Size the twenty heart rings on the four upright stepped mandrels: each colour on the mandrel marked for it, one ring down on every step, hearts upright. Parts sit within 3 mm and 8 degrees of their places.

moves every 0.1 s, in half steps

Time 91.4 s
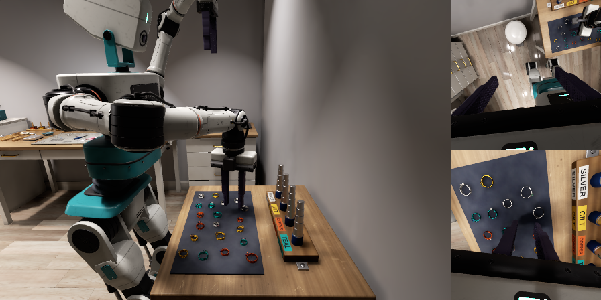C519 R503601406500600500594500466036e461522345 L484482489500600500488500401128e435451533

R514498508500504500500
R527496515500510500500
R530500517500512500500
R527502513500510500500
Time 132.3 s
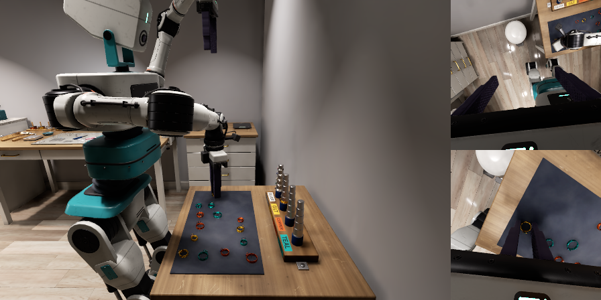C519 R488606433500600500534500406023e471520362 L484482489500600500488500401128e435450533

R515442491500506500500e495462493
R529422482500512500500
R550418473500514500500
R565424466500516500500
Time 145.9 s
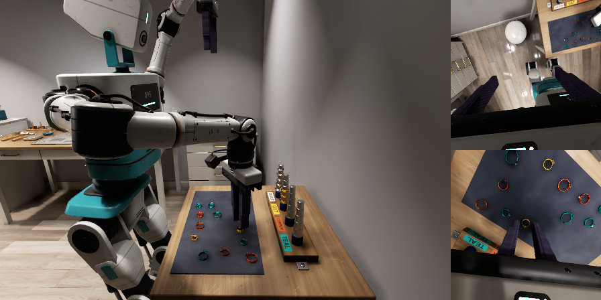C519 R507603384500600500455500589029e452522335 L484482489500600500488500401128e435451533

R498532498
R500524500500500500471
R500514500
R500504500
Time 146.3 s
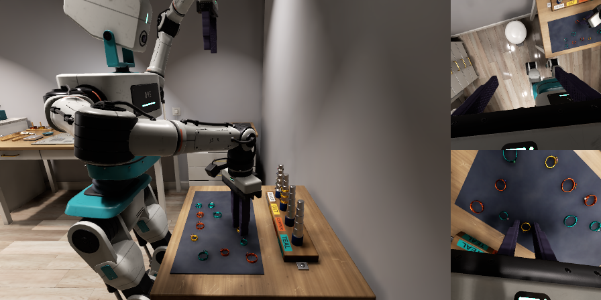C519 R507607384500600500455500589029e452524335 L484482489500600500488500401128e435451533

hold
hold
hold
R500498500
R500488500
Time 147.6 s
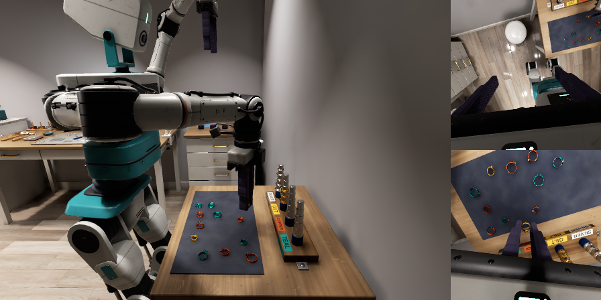C519 R512588387500600500554500584019e455516338 L484482489500600500488500401128e435451533

R529460515500596500500e521478525
R531462517500598500500e523482528
R534464518500598500500e521482529
R534466518500596500500e522482531
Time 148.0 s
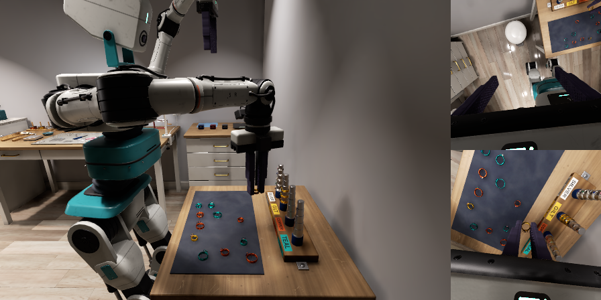C519 R519580391500600500597500525019e459512343 L484482489500600500488500401128e435451533

R536468518500596500500e522484533
R538470521500598498500e525482538
R541476523498598500500e524486542
R543480523500596500500e525484546
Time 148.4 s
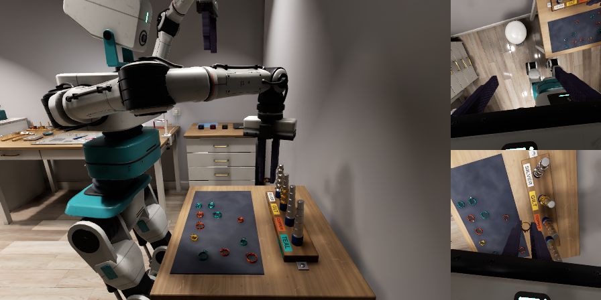C519 R527574395499600500588501453019e465508352 L484482489500600500488500401128e435450533

R543482523500596498500
R545486522500598498500
R543490525500596500500
R541496523500586500500
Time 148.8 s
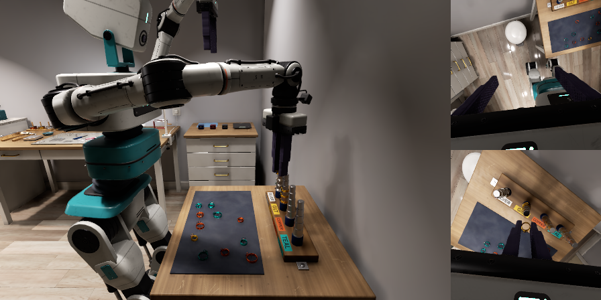C519 R537571401499600500534500406019e471507364 L484482489500600500488500401128e435450533

R536500520500574498500
R525502514500552498500e510498535
R514502508500532498500
R509500503500516498500
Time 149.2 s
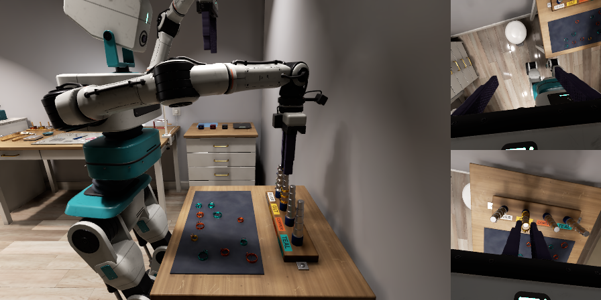C519 R542571403500600500499500400019e473507372 L484482489500600500488500401128e435451533

hold
hold
hold
R498506500
R498516500
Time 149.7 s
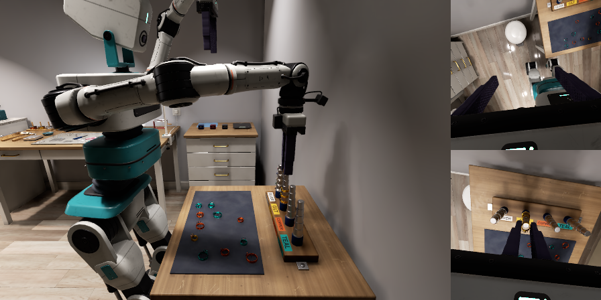C519 R542572403500600500498500400019e473507372 L484482489500600500488500401128e435451533

R500528500
R500536500
R500534500
R500528498
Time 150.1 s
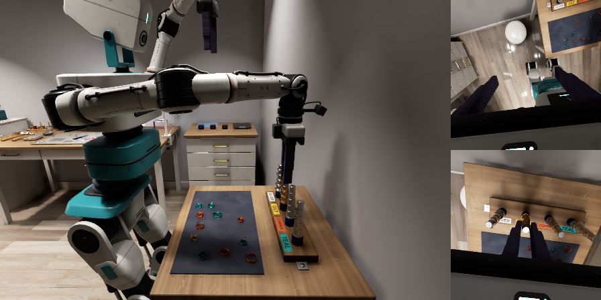C519 R542579403500600500498500400019e474511371 L484482489500600500488500401128e435451533

R500522500
R500516500500500500511
hold
hold
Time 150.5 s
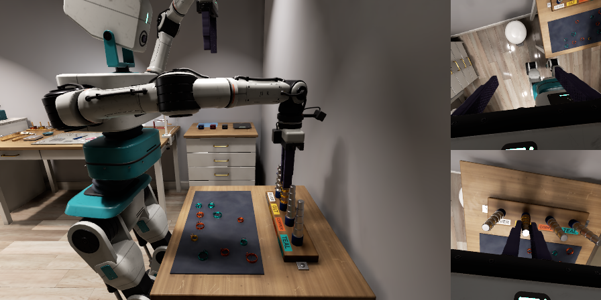C519 R542582403500600500498500400019e474513371 L484482489500600500488500401128e435451533

hold
hold
R500500500
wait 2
R488498500
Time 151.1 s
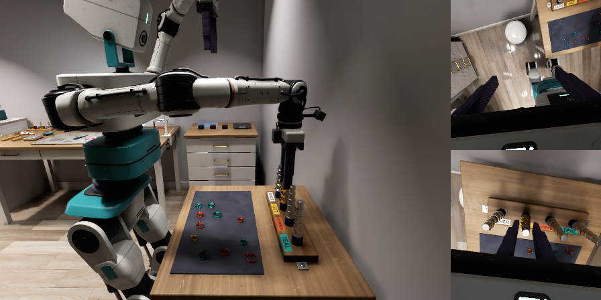C519 R541582403500600500498500400030e474513371 L484482489500600500488500401128e435451533

R469498499500500500497
R444498496e477482443
R423500490502504502500e466480427
R408508476502516502500e456486416
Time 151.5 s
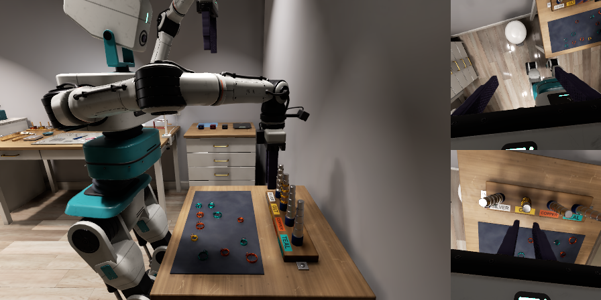C519 R528582402501600500496500400027e469509359 L484482489500600499488499401128e435450533

R402518463500528502500e448494414
R400526455501534504500e445500421
R402530453501534504500
R404532450501534504500
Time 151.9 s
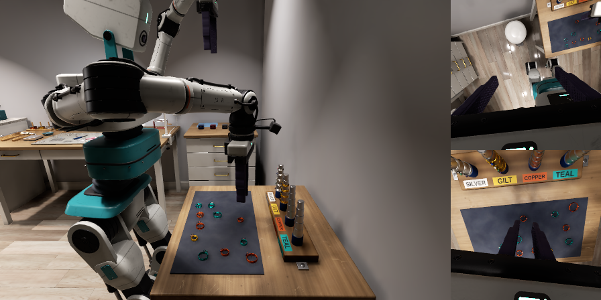C519 R506588392501600500471500404027e456509340 L484482489500600499488499401128e435451533

R408532450500534502500
R410536449500534502500
R410538449500534502500
R416536452500530502500e429516456
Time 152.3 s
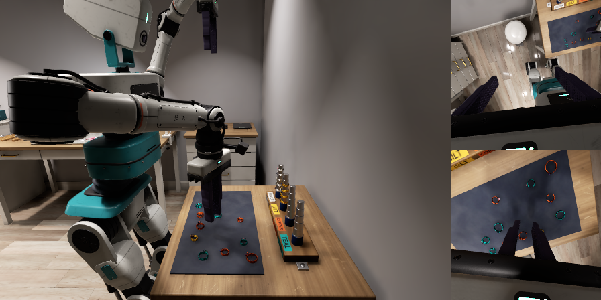C519 R486596381501600500448500415027e440513326 L484482489500600499488499401128e435451533

R428532460500526502500e437512467
R449524475500520502500
R469516483500512502500
R484508493
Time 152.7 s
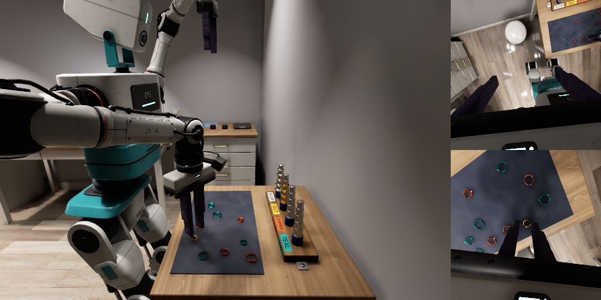C519 R476600376500600501437501422027e428516320 L484482489500600499488499401128e435451533

hold
hold
hold
R500516498
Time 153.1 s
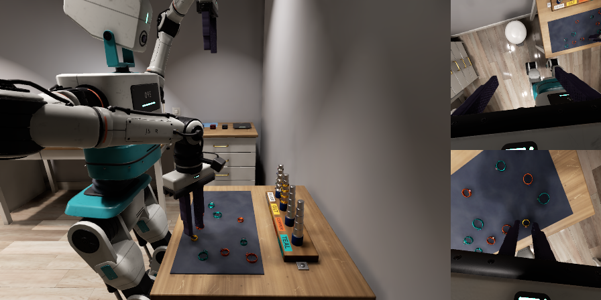C519 R476601376500600500437500422027e428516320 L484482489500600500488500401128e435451533

R500532498500498500500
R500532500
R500524500500498500473
hold
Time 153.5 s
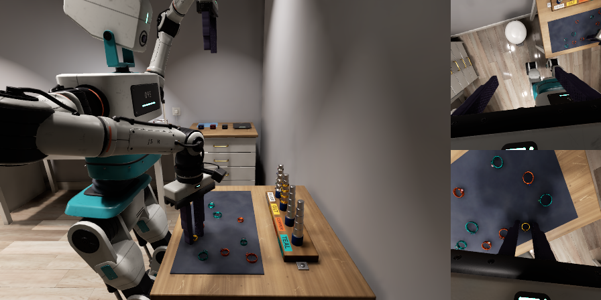C519 R476607375500600500438500421024e429518321 L484482489500600500488500401128e435451533

R500504500
hold
R500498500
R500488500
R502472502
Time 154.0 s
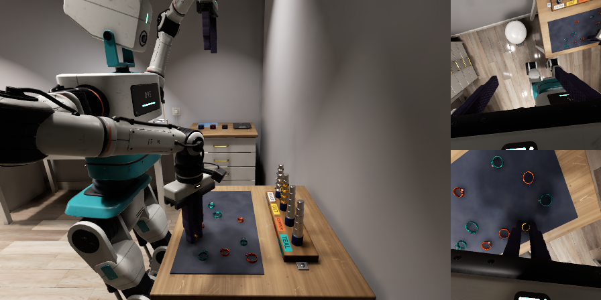C519 R476606375500600500438500421017e429518320 L484482489500600500488500401128e435451533

R513448506500492500500
R526430511498484500500
R549424522498480500500e538464520
R568428528500476500500e557462534
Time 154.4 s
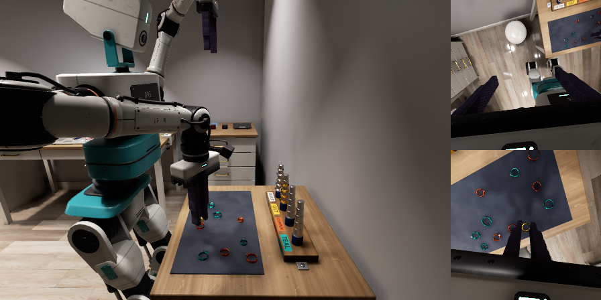C519 R482592378500600500447500415017e433512323 L484482489500600500488500401128e435450533

R581436534500474502500e564464541
R586444537500476500500e568472549
R590452539500476498500e567476555
R595460540500476498500e566484559
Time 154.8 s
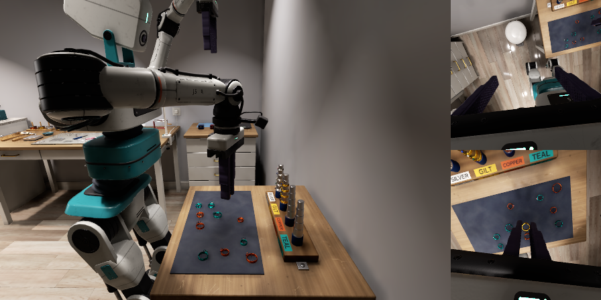C519 R501579386499600500464500407017e448506334 L484482489500600500488500401128e435450533

R597464541500476498500e565486567
R597470541500476498500e565488576
R599478541500476498500
R599484541500476498500
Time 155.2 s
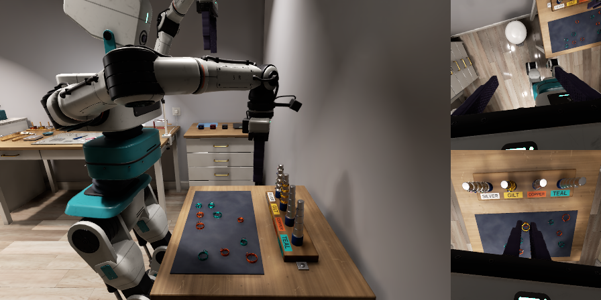C519 R520573394499600500480500402017e463504351 L484482489500600500488500401128e435450533

R594492538499478496500
R583498532499480496500
R559502522499486496500
R535502512499492496500
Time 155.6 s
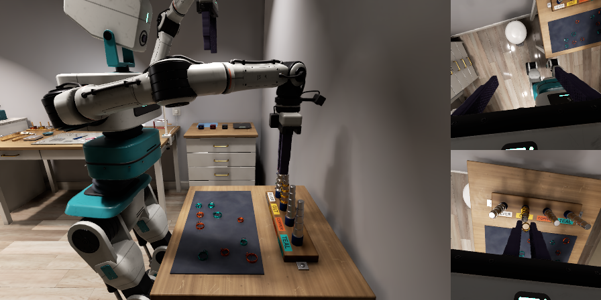C519 R539571402499600500496500400017e473507370 L484482489500600500488500401128e435450533

R517502503
R506500499
hold
hold
R502506500
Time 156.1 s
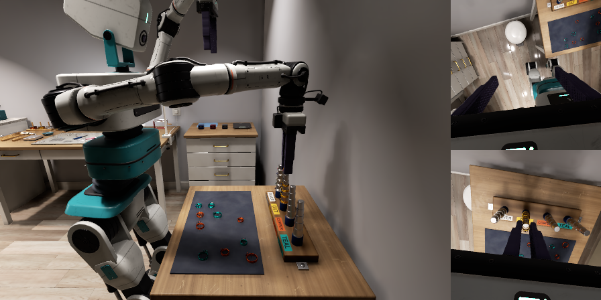C519 R542571403500600500498500400017e473507372 L484482489500600500488500401128e435450533

R502514500
R500522500
R500524500
R500524500
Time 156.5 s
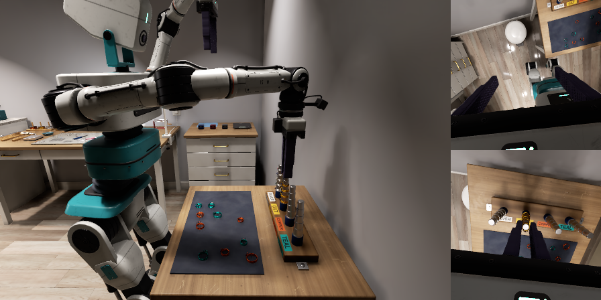C519 R542574403500600500498500400017e474509372 L484482489500600500488500401128e435450533

R500518500500500500511
R500510500
hold
hold
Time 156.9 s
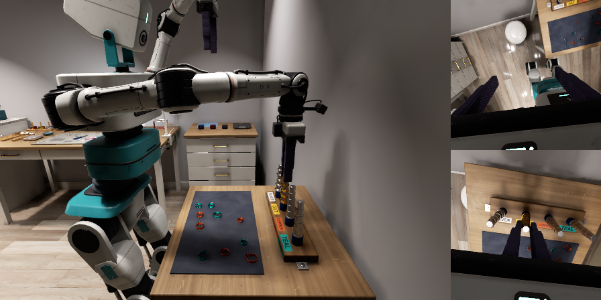C519 R542577403500600500498500400028e474511371 L484482489500600500488500401128e435450533

hold
hold
R500500500
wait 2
R486500501500500500508e493488485
R469498497
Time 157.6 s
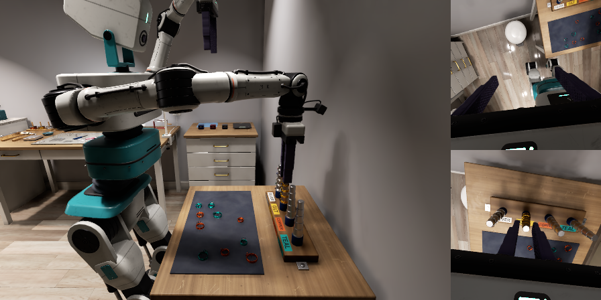C519 R542578403500600500498500400028e473510370 L484482489500600500488500401128e435451533

R447500485
R428506470500504500500
R431520443500516502500
R445534421500526502500e452508417
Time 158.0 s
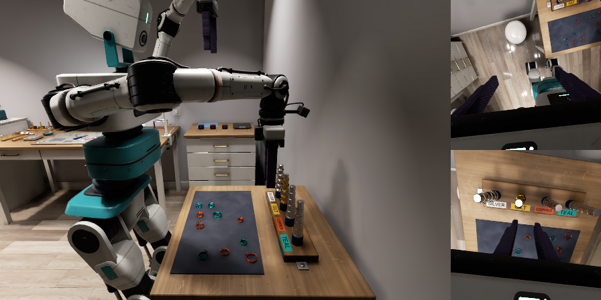C519 R527579397501600500493500400036e466508354 L484482489500600499488499401128e435451533

R457544408500532502500e450512424
R464546405502532502500e451516434
R468548404500532502500
R471548406500532500500
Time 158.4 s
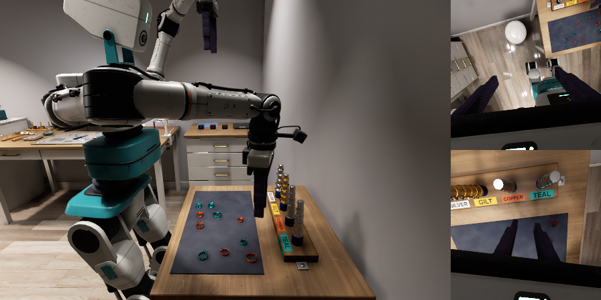C519 R519590376500600500469500405036e455512338 L484482489500600499488499401128e435450533

R474548413500530500500
R476546423500526502500
R482534444498520500500
R486522468498512500500
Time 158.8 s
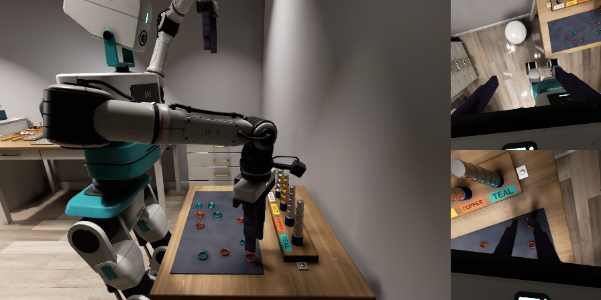C519 R513599359500600500451500413036e446516330 L484482489500600499488499401128e435450533

R493510485500506500500
hold
R500500500
hold
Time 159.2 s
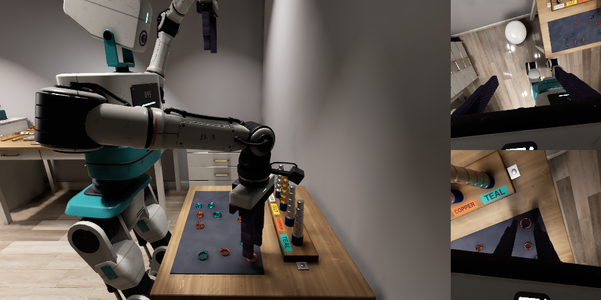C519 R513600357500600500448500414036e445517329 L484482489500600500488500401128e435450533

hold
hold
R500516500500502500500e505498503
R500532500
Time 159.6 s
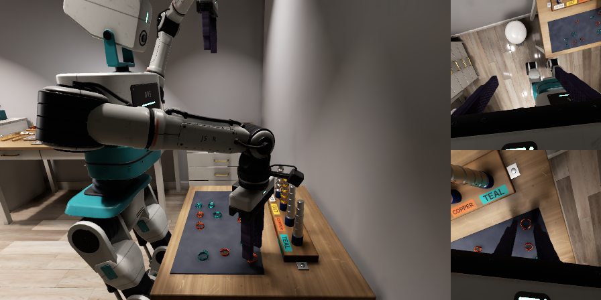C519 R512603358500600500448500415036e445517329 L484482489500600500488500401128e435450533

R500532500500502500500
R498524500500502500464
R500512500
hold
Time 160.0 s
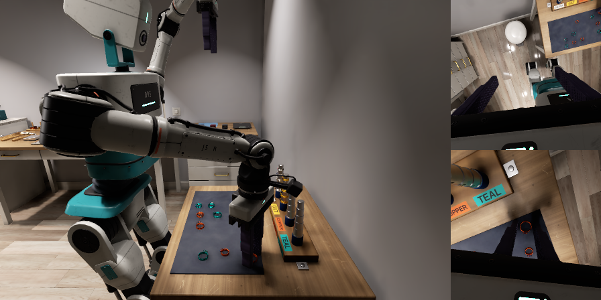C519 R512607357500600500447500415026e446519330 L484482489500600500488500401128e435450533

hold
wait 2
R500498500
R500488500
R500472502500498500500
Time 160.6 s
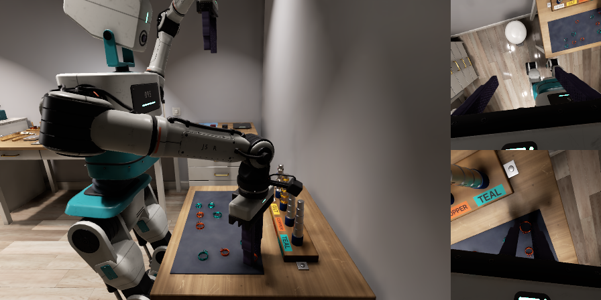C519 R512606357500600500447500415025e446518330 L484482489500600500488500401128e435450533

R505448503500490500500
R510426508500482500500
R520412519500476500500
R534406530498472500500e530460529
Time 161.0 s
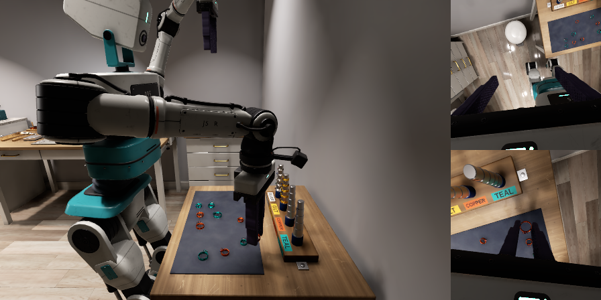C519 R515591360501600501458501409025e446514330 L484482489500600500488500401128e435450533

R547412544498470502500e547460546
R556424553500470502500e555470557
R566440561500472500500e559478569
R571456564500472498500e561484578
